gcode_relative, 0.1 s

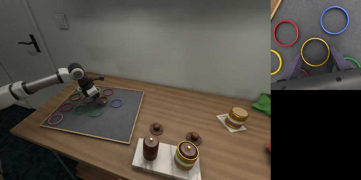R 762 69 29, 26 -21 -94, -63 -78 0, 67. Base. Camera 285 -335 538, 75 29 -60, 34 -94 -2

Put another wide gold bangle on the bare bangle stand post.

G91 G1 X-8.8 Y-15.0 Z12.5 A0.0 B0.0 C0.0 S61.3
